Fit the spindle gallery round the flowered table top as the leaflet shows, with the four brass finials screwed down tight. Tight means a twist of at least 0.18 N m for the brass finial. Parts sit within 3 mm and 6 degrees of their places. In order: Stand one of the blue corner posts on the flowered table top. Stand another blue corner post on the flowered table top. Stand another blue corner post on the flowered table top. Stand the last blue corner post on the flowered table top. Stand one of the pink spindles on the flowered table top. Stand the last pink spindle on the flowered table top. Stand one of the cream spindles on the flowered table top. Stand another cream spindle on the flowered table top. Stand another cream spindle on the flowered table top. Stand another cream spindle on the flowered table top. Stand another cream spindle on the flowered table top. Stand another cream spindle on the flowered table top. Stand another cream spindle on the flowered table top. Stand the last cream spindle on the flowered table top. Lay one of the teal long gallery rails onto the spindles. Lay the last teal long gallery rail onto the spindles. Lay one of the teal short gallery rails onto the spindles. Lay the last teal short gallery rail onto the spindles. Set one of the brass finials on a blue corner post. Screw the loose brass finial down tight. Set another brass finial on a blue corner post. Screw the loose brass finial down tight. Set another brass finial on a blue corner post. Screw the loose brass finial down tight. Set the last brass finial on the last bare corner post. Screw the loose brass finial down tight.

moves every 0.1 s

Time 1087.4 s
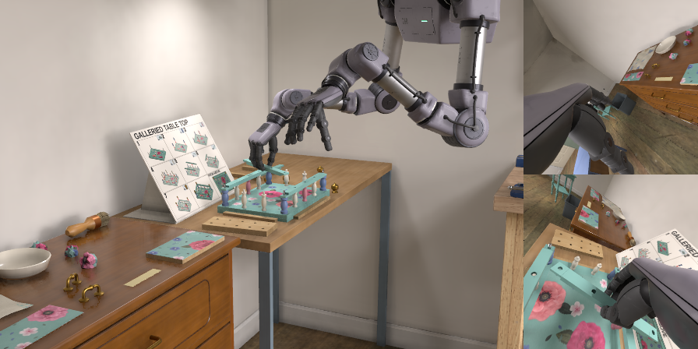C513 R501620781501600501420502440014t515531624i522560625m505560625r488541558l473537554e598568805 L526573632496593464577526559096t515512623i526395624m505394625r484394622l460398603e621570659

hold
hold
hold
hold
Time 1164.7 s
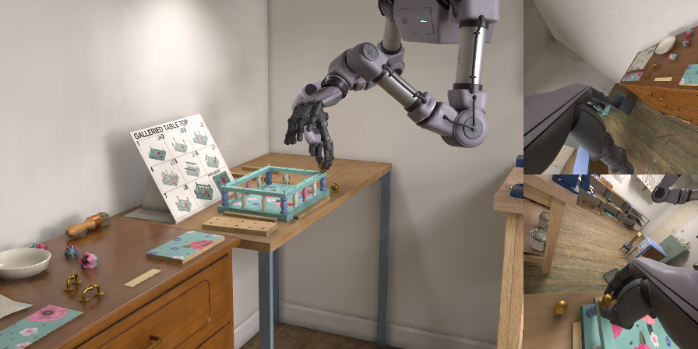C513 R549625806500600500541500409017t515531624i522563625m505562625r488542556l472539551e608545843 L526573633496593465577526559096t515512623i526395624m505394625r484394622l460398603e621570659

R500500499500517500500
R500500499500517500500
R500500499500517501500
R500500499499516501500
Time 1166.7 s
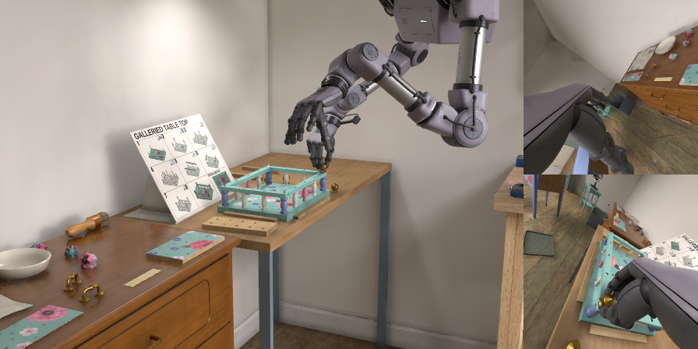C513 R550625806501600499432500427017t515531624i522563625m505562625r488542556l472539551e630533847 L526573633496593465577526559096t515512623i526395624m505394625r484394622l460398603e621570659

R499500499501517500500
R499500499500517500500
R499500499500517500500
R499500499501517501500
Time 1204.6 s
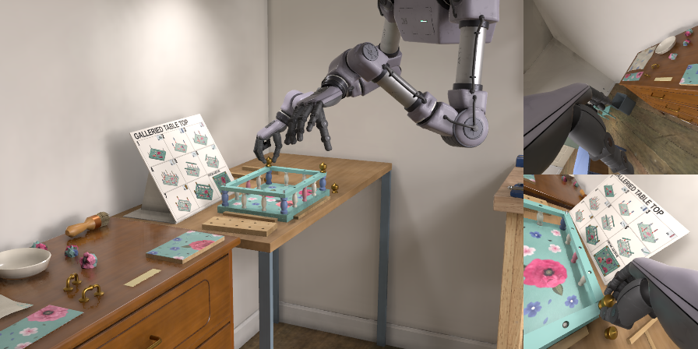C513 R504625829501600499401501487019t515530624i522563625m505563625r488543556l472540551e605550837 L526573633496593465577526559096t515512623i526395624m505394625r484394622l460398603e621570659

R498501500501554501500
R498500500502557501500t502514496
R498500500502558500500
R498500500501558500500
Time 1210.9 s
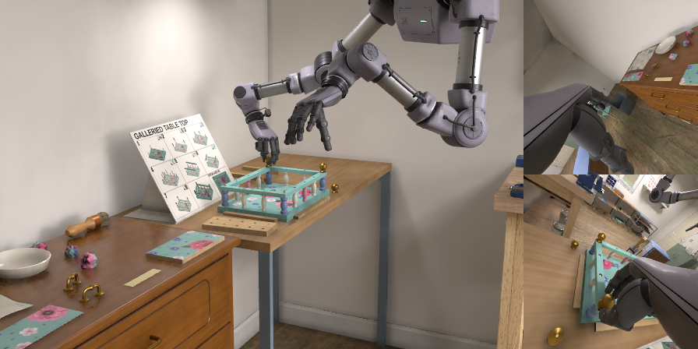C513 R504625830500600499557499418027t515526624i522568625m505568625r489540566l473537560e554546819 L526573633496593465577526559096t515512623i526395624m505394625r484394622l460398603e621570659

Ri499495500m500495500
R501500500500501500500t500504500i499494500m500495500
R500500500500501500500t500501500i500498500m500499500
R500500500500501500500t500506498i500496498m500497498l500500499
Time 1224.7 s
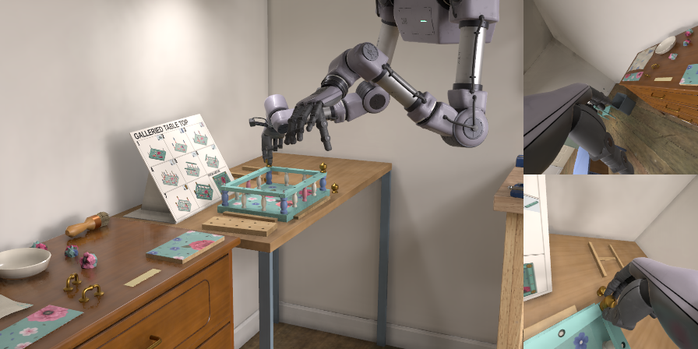C513 R503625829499600500488500599018t510530624i522561625m505564625r488543555l472541550e589567803 L526573633496593465577526559096t515512623i526395624m505394625r484394622l460398603e621570659

Rt500500499i500501500m500501500
Ri500501500
R500500500t501498500i500503500m500503500
Rt503493500i501508500m500507500r500499503l500499503
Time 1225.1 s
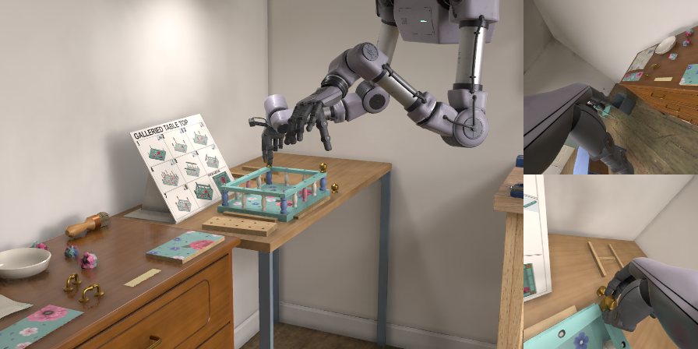C513 R503625829499600500489500599024t510527624i522565625m505567625r488543556l472541550e588567803 L526573633496593465577526559096t515512623i526395624m505394625r484394622l460398603e621570659

Rt505492501i501509500m500508500r500497506l501497505
Rt504495500i501505500m500504500r500497507l501498506
Rt502499500r500499506l500499505
R500498500500499500500t501501500m500498500r500500504l500500504
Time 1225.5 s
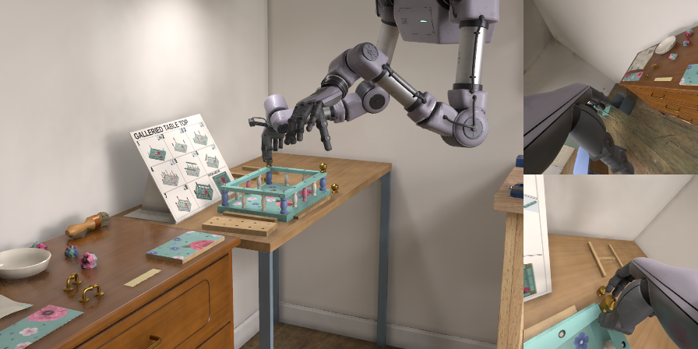C513 R503625829499600500489500599036t514521624i523571625m505573625r489540563l473538557e588567803 L526573633496593465577526559096t515512623i526395624m505394625r484394622l460398603e621570659

R500492501500496500500r500500503
R500485502500493500500m500499500
R500480506500488500500
R500479510500485499500
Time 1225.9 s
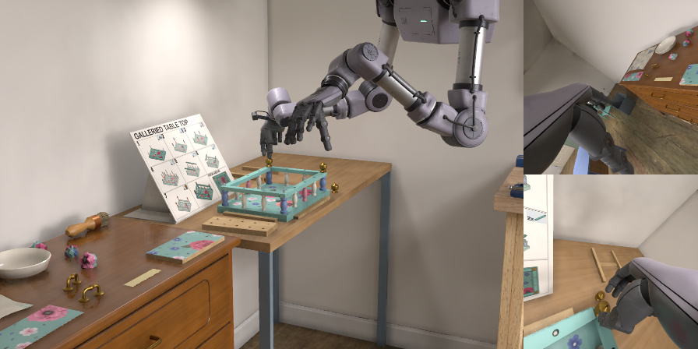C513 R503619831499600500477500597035t515522624i523571625m505571625r489540566l473538559e591567807 L526573633496593465577526559096t515512623i526395624m505394625r484394622l460398603e621570659

R500484515500483499500
R499491519500483500500
R499500522500483500500
R499507522500483500500
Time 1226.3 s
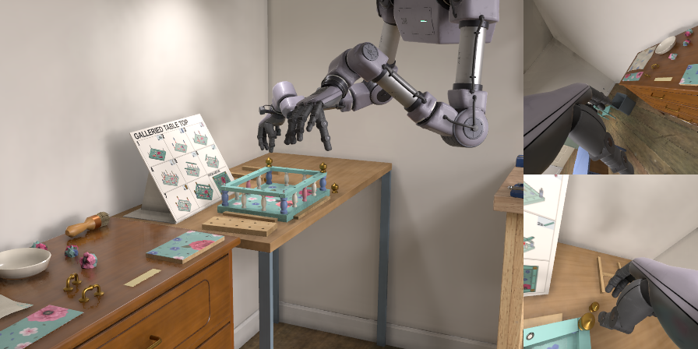C513 R503616839500600500454500589035t515522624i523571625m505571625r489540566l473538559e596562819 L526573633496593465577526559096t515512623i526395624m505394625r484394622l460398603e621570659

R499514520500482500500
R499520517500482500500
R499526513500483500500
R499531510500483500500
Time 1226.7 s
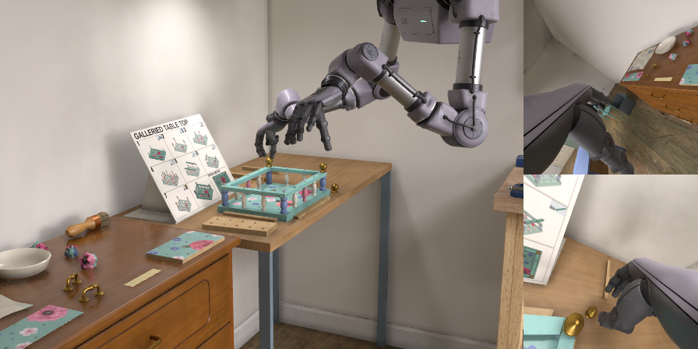C513 R502625845501600500433500575035t515522624i523571625m505571625r489540566l473538559e599559826 L526573633496593465577526559096t515512623i526395624m505394625r484394622l460398603e621570659

R500533506500484500500
R501532503500487501500
R500526501499491501500
R500518500500494500500
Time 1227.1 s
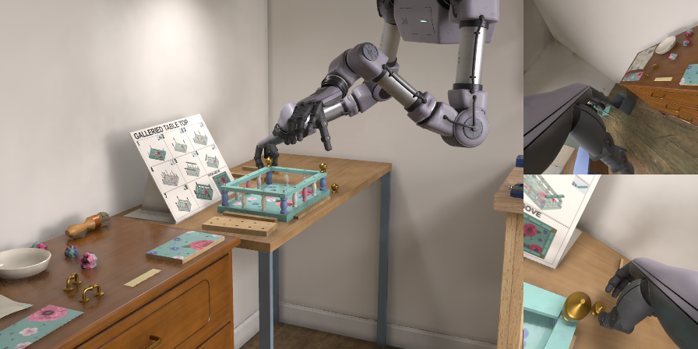C513 R502637847500600500422501562035t515522624i523571625m505571625r489540566l473538559e599560824 L526573633496593465577526559096t515512623i526395624m505394625r484394622l460398603e621570659

R500508500500497500500
hold
hold
hold
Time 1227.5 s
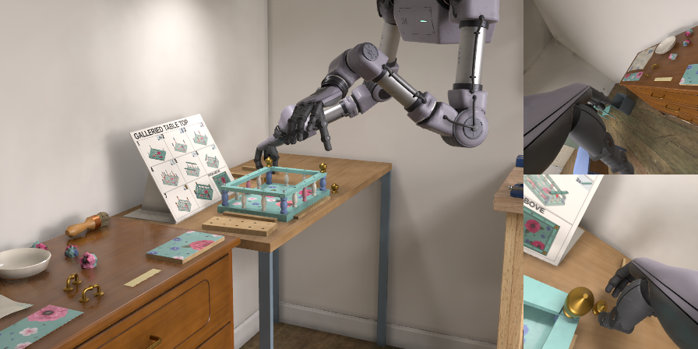C513 R503638847500600500421500561035t515522624i523571625m505571625r489540566l473538559e598560823 L526573633496593465577526559096t515512623i526395624m505394625r484394622l460398603e621570659

R500506501
R500511502
R500516502
R500516501
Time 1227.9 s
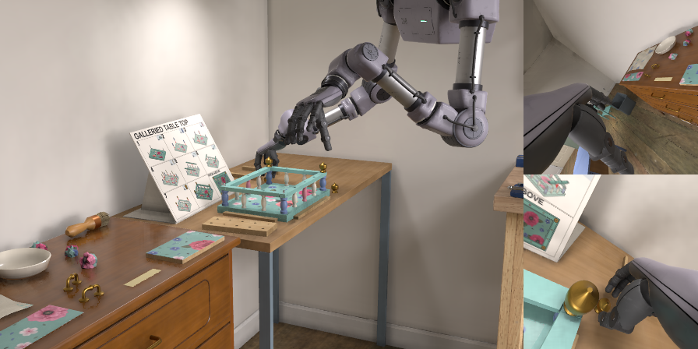C513 R503642847500600500421501561035t515522624i523571625m505571625r489540566l473538559e596561821 L526573633496593465577526559096t515512623i526395624m505394625r484394622l460398603e621570659

R500514500
R500510500
hold
hold
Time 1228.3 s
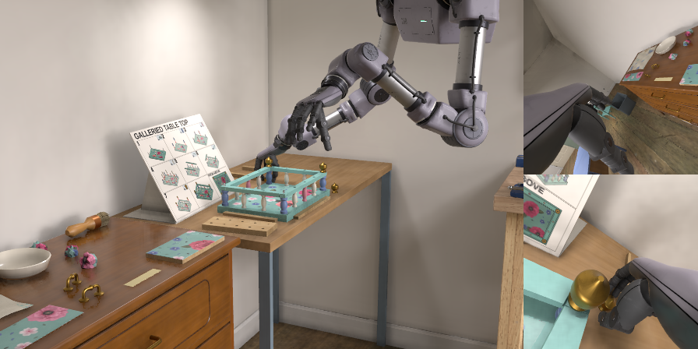C513 R503646847500600500421500561035t515522624i523571625m505571625r489540566l473538559e594562819 L526573633496593465577526559096t515512623i526395624m505394625r484394622l460398603e621570659

R500500500
hold
R500500500500499500500t500501500m500498500
Rt500504500i500496500m500495500
Rm500495500
Rt500504500i500496500m500495500
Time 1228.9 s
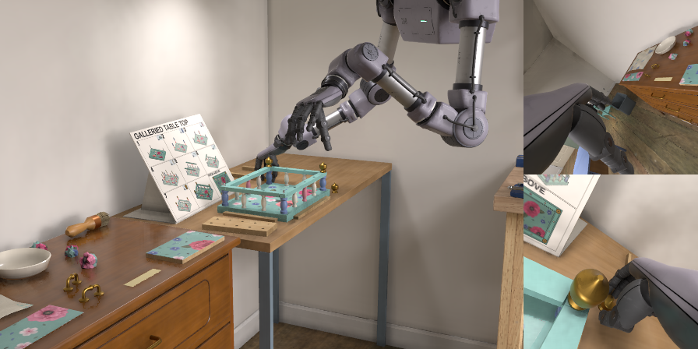C513 R503646847500600500420500560028t515525624i522568625m505567625r489540566l473538559e594562819 L526573633496593465577526559096t515512623i526395624m505394625r484394622l460398603e621570659

Rt500503500i500496500m500495500
Rt500503500i500496500m500495500
Rt500504500i500496500m500495500
Rt500499500i500496500m500500499
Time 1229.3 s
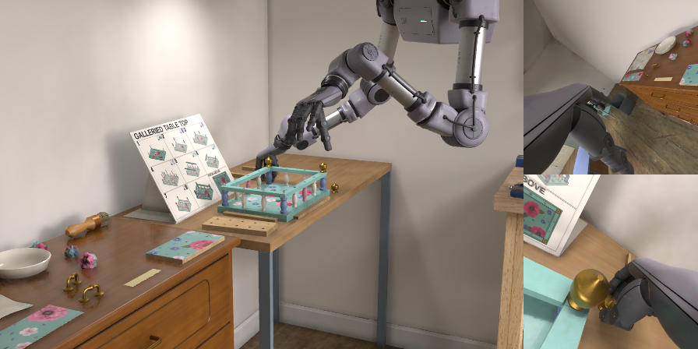C513 R503646847500600500420500560022t515527624i522564625m505563626r489540566l473538559e594562819 L526573633496593465577526559096t515512623i526395624m505394625r484394622l460398603e621570659

Rt500501500i500501500m500498499
Rt501506498i500499499m500496498
Rt501512497i500497499m500494498r500500497l500500498
Rt501514497i500495499m500493498
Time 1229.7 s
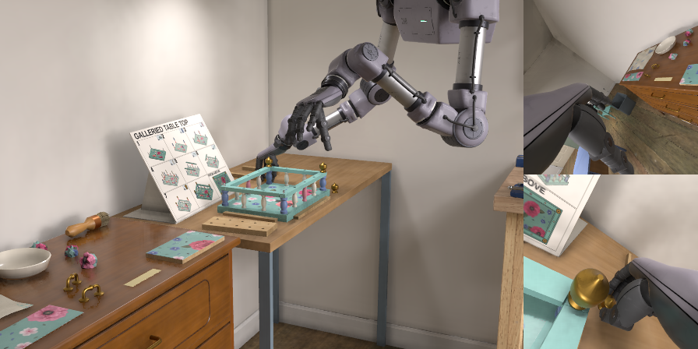C513 R503646847500600500420500560020t515528624i522564625m505562625r489540564l473538558e594562819 L526573633496593465577526559096t515512623i526395624m505394625r484394622l460398603e621570659

Rt501512497i500494499r500500497l500500497
Rr500500497
R500501500m500493497l500500498
Rt500512497r500500497l500500498
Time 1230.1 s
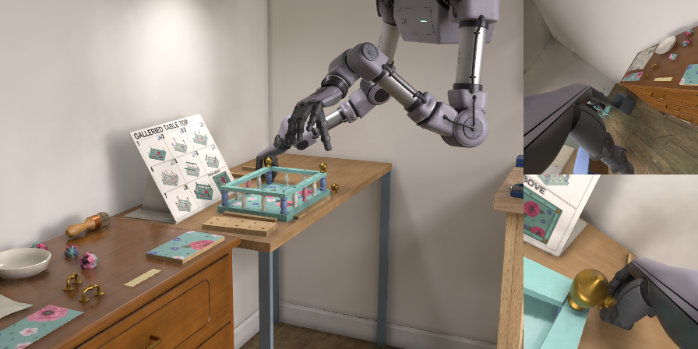C513 R503646847500600500420500560019t515528624i522563625m505562625r489540561l473538555e594562819 L526573633496593465577526559096t515512623i526395624m505394625r484394622l460398603e621570659

Rr500501497l500500498
R500499500t500513496i500494498l500501498
R500493500500498500500r500501498l500501498
R500485500500495500500
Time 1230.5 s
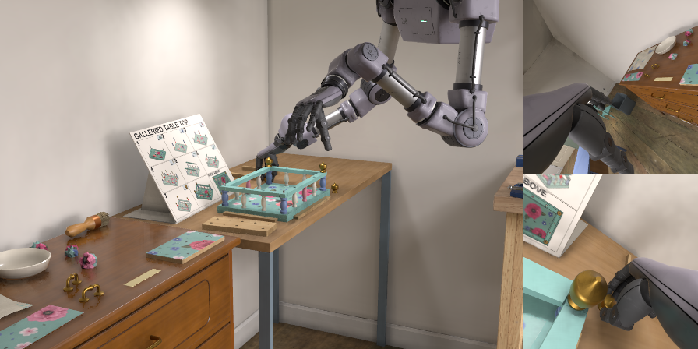C513 R503645847500600500420500560019t515528624i522563625m505562625r488541558l473539553e595562819 L526573633496593465577526559096t515512623i526395624m505394625r484394622l460398603e621570659

R500475501500489500500
R500468501500485500500r500501499l500501498
R500465501500482500500
R499465500500481500500
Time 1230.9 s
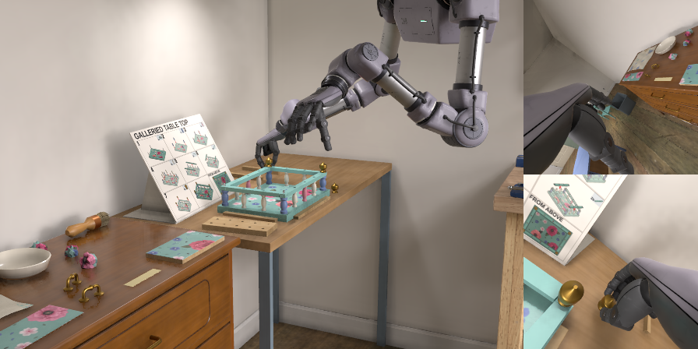C513 R503632847500600501408500540019t515528624i522563625m505562625r488542556l472540551e601556830 L526573633496593465577526559096t515512623i526395624m505394625r484394622l460398603e621570659

R499465498500480500500
R499467497499481500500
R499470494499481500500
R498473491499481500500
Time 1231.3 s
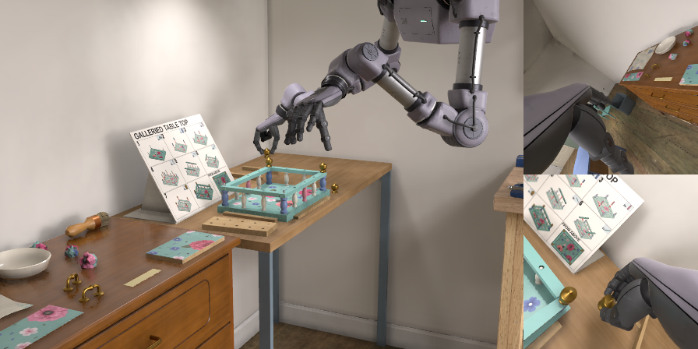C513 R502619846500600501401500514019t515528624i522563625m505562625r488542556l472540551e604545843 L526573633496594465577526559096t515512623i526395624m505394625r484394622l460398603e621570659

R497477486500481500500
R497480482500481500500
R496484478499481499500
R495488475499481499500
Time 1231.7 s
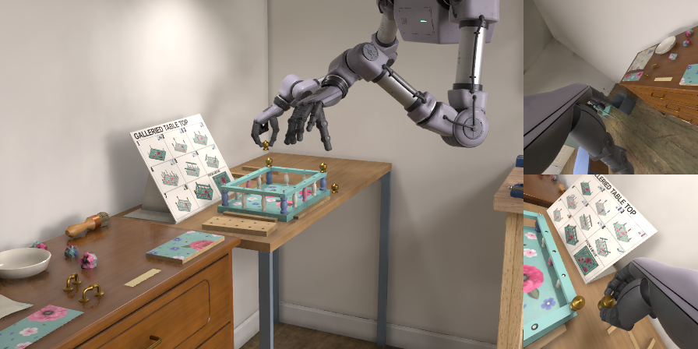C513 R501612838500600500401500487019t515528624i522563625m505562625r488542556l472540551e602537850 L526573633496593465577526559096t515512623i526395624m505394625r484394622l460398603e621570659

R493491469500480500500
R493494463500481500500
R493497460499481500500
R492498460499481500500
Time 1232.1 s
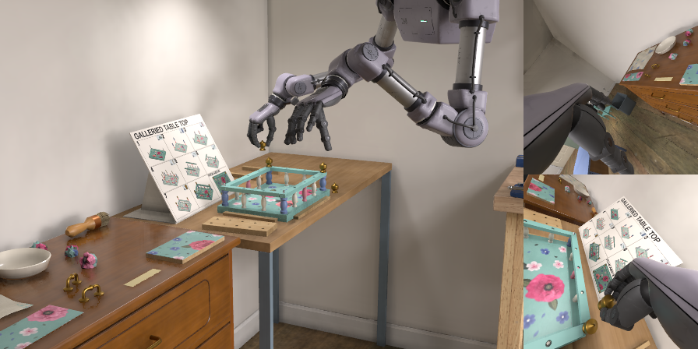C513 R498610823500600500408500461019t515529624i522563625m505562625r488542556l472540551e599541847 L526573633496593465577526559096t515512623i526395624m505394625r484394622l460398603e621570659

R494501467500481500500
R496503477500483499500
R498505487500486499500
R498504495500489500500
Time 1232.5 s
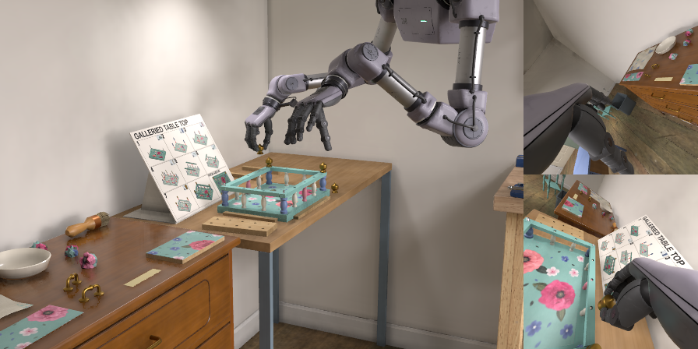C513 R497611815500600501418501443019t515529624i522563625m505562625r488542556l472540551e594548840 L526573633496593465577526559096t515512623i526395624m505394625r484394622l460398603e621570659

hold
R500501500
R500500500
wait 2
B503503498
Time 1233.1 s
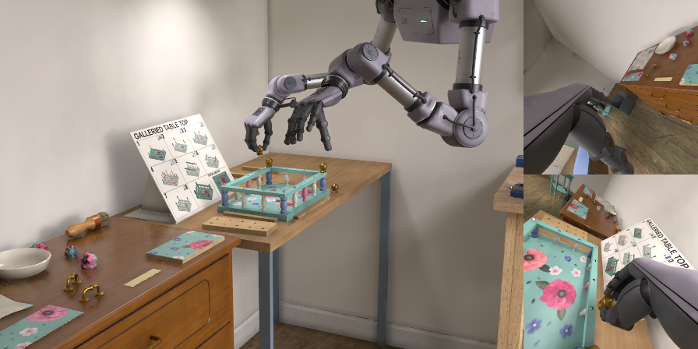C513 R496611814500600501421500439019t515529624i522563625m505562625r488542556l472540551e593548840 L526573633496593465577526559096t515512623i526395624m505394625r484394622l460398603e621570659

B507509493
B513517487
B519524482
B524531477
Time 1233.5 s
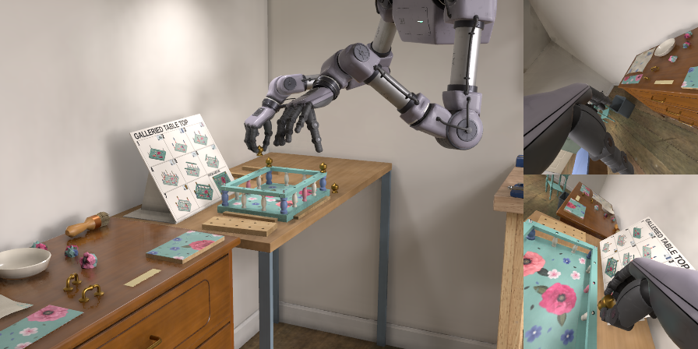C513 R496611811500600501418500442019t515529624i522563625m505562625r488542556l472540551e594548834 L519573629494593465579526556096t515512623i526395624m505394625r484394622l460398603e616570653

B529537472
B533541468
B538545465
B541550461
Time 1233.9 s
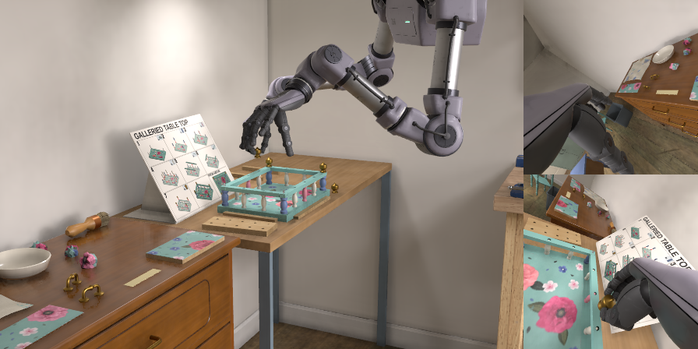C513 R494611802500600500413500450019t515529624i522563625m505562625r488542556l472540551e594548817 L499573619491593465584526548096t515512623i526395624m505394625r484394622l460398603e600570635

B543553459
B545555457
B547557456
B547557456
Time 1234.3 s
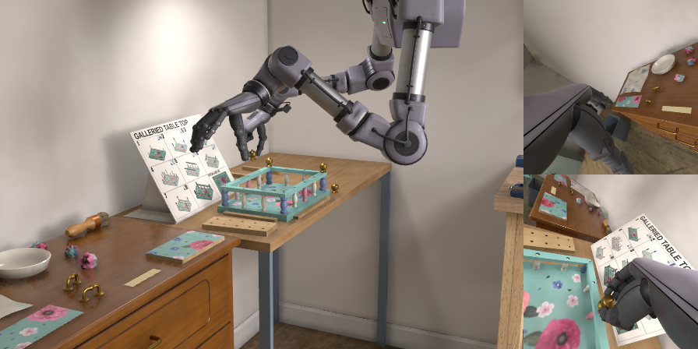C513 R490611793500600500409500459019t515529624i522563625m505562625r488542556l472540551e591548795 L476573610488593466588526539096t515512623i526395624m505394625r484394622l460398603e575570613

B548558455
B548557455
B546555457
B544553459
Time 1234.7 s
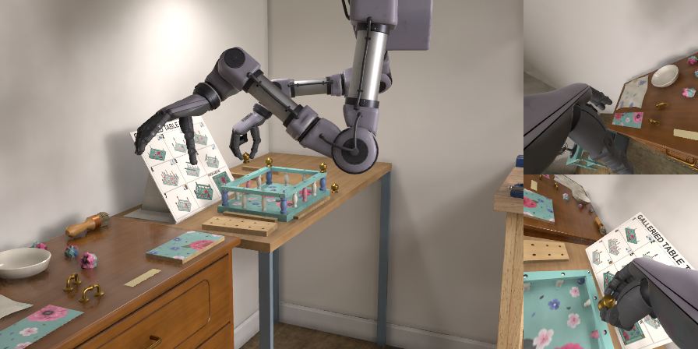C513 R485611783500600500404500471019t515529624i522563625m505562625r488542556l472540551e585548772 L448573603483593468593526528096t515512623i526395624m505394625r484394622l460398603e547570593

B541550462
B537545465
B532539469
Rt502512497i499493498r500501499 B527533474
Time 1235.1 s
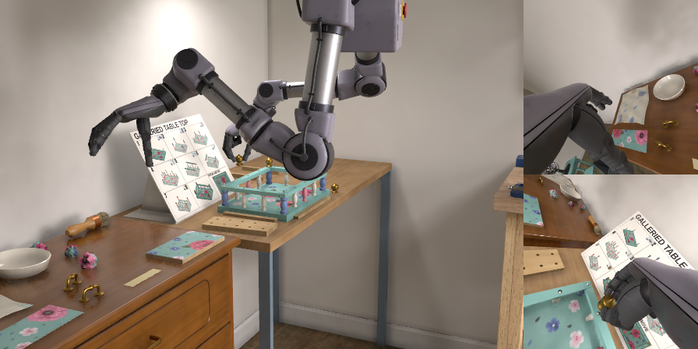C513 R480611774500600501402500482019t514529624i522563625m505562625r488542556l472540551e579548754 L423573600480593470595526517096t515512623i526395624m505394625r484394622l460398603e522570580

B522529478
B517523483
B512516488
B506508494
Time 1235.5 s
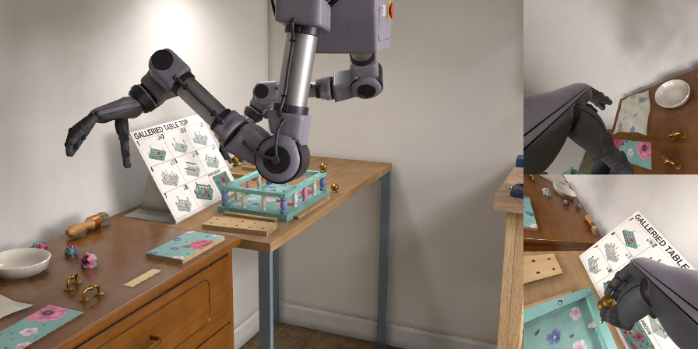C513 R477611771500600500401500486019t515529624i522563625m505561625r488543556l472540551e575548745 L413573599479593471596526513096t515512623i526395624m505394625r484394622l460398603e509570574

hold
hold
hold
hold
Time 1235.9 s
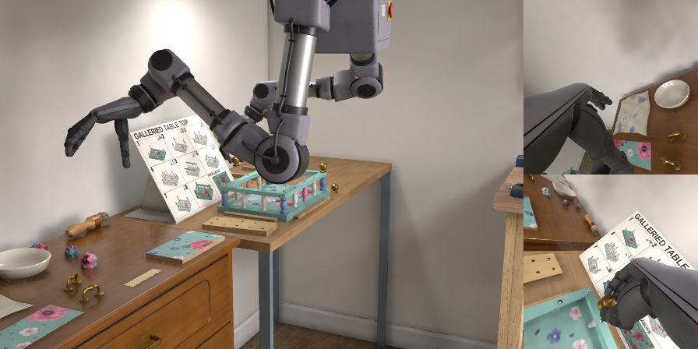C513 R478611771500600501401500486019t515529624i522563625m505561625r488543555l472540551e574548745 L413573599479593471596526513096t515512623i526395624m505394625r484394622l460398603e509570574

hold
R499500499
R496501495500497500500
R492503491500493500500
R488506486500488500500
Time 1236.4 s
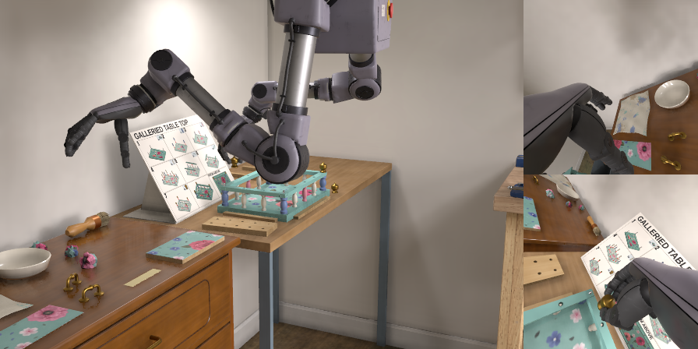C513 R476612769500600501402500482019t515529624i522563625m505561625r488543555l472540551e572549743 L413573599479593471596526513096t515512623i526395624m505394625r484394622l460398603e509570574

R486507484500485500500
R486508484500483500500
R488508487500483500500
R492507491499484500500
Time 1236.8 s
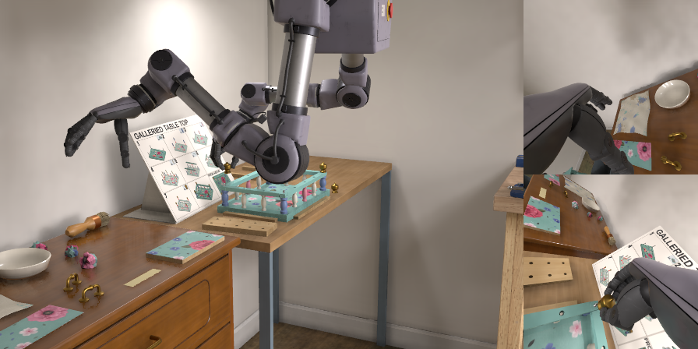C513 R471615763500600501407500463019t515529624i522563625m505561625r488543555l472540551e563555739 L413573599479593471596526513096t515512623i526395624m505394625r484394622l460398603e509570574

R495506494499486500500
R498504497500490500500
R499503499500493500500
hold
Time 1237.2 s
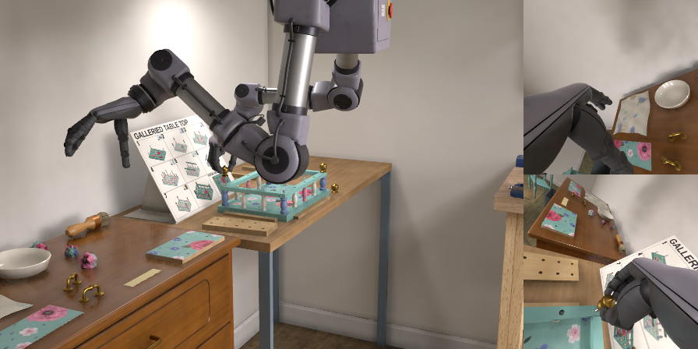C513 R469617761500600500415500447019t515529624i522563625m505561625r488543555l472540551e558556739 L413573599479593471596526513096t515512623i526395624m505394625r484394622l460398603e509570574

hold
hold
R500500500m500495498
R500502501
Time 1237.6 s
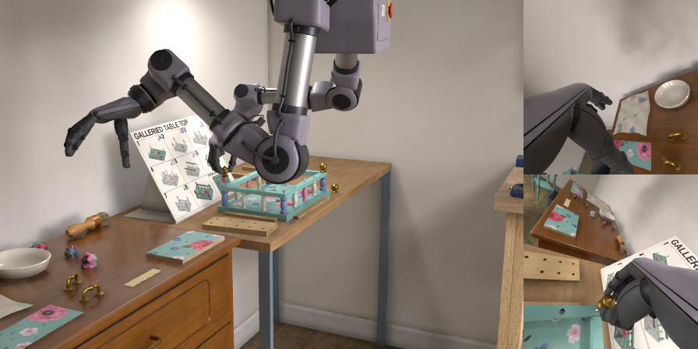C513 R469618761500600500416500446019t515529624i522563625m505561625r488543555l472540551e558556739 L413573599479593471596526513096t515512623i526395624m505394625r484394622l460398603e509570574

R500504501
R499505501499500500500
R499505501
R499505501499500500500
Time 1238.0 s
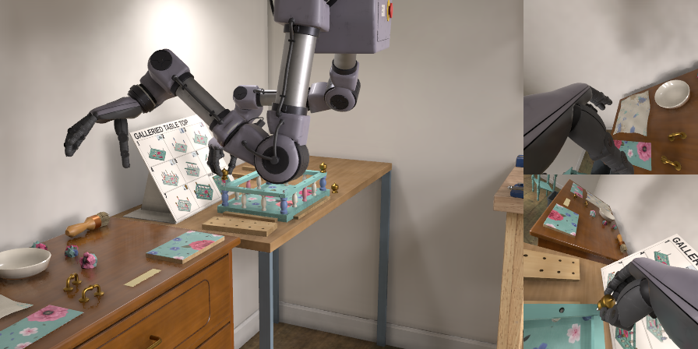C513 R469620762500600499416499446019t515529624i522563625m505561625r488543555l472540551e557556738 L413573599479593471596526513096t515512623i526395624m505394625r484394622l460398603e509570574

R500506500
R500506500
R500505501499500500500
R500505501
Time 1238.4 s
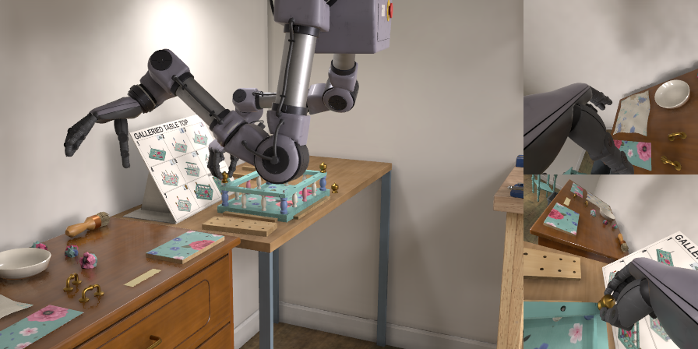C513 R469622762500600498416499446019t515529624i522563625m505561625r488543555l472540551e555557738 L413573599479593471596526513096t515512623i526395624m505394625r484394622l460398603e509570574

R499505501
R500505500
R500504500
R500503500
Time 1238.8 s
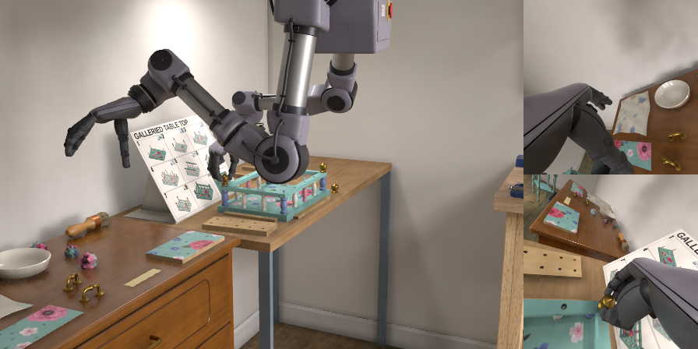C513 R469624762500600498416499446019t515529624i522563625m505561625r488543555l472540551e554557737 L413573599479593471596526513096t515512623i526395624m505394625r484394622l460398603e509570574

hold
hold
R500500499500508500500
R500500499500518500500
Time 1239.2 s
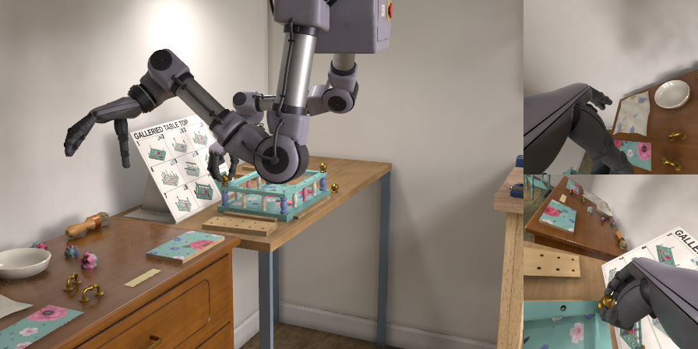C513 R469624762500600498412499452019t515528624i522563625m505561625r488543555l472540551e555557737 L413573599479593471596526513096t515512623i526395624m505394625r484394622l460398603e509570574

R500501499500532500500
R500501500500544500500
R500501499501551500500
R500501499501553500500
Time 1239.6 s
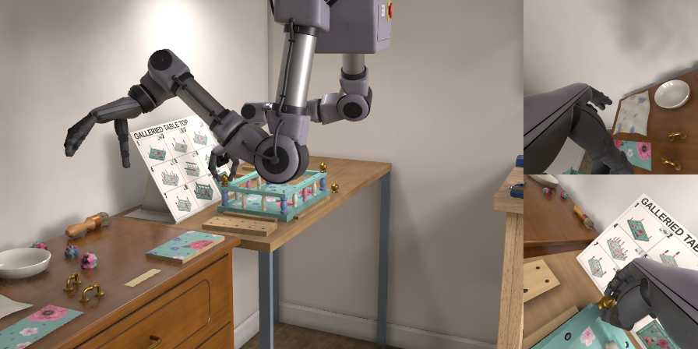C513 R469624762499600498401500511019t514529624i522563625m505561625r488543555l472540551e564562728 L413573599479593471596526513096t515512623i526395624m505394625r484394622l460398603e509570574

R500501499501553500500
R500501499501553501500
R500501499501554500500
R500501499501553500500
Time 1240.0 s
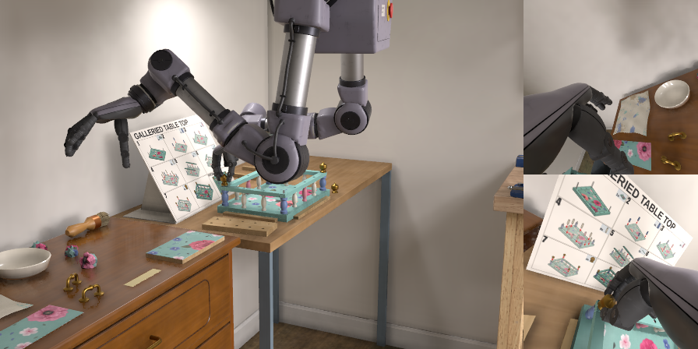C513 R469624762498600499434499575019t514529624i522563625m505562625r488543555l472540551e561568710 L413573599479593471596526513096t515512623i526395624m505394625r484394622l460398603e509570574

R500501499501554500500
R500501499501554500500
R500501499500554499500
R499501499500554499500
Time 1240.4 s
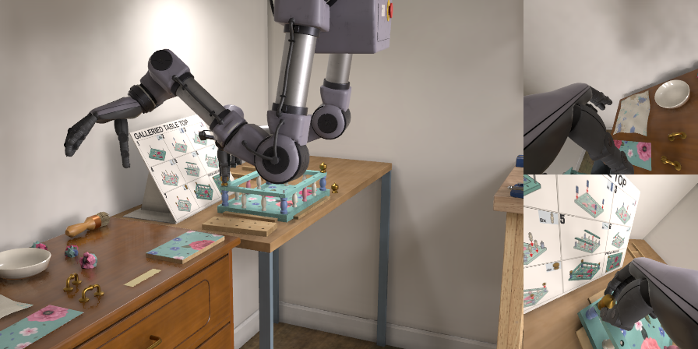C513 R469624762497600501494499600019t514529624i522563625m505562625r488543555l472540551e545570700 L413573599479593471596526513096t515512623i526395624m505394625r484394622l460398603e509570574

R499501499500553499500
R499500499500553499500
R499500499500553499500
R499500499500554499500
